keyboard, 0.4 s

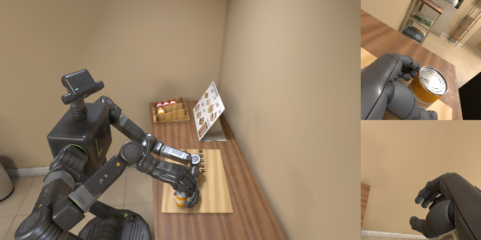R 23 647 545, 41 91 -9, 89 -42 -20, 24, tips 16 27 124, 21 67 125, 4 66 125, -13 67 121, -28 69 109. L 17 1011 788, -70 41 -58, -64 0 77, 73, tips 15 -2 124, 21 -91 125, 4 -91 126, -12 -92 122, -27 -91 108. Base. Camera 1843, 1 56 83, 100 -1 0

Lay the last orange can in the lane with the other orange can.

L> x32 thumb 0 -16 0 index 0 17 0 middle 0 17 0 ring 0 17 0 little -1 14 0
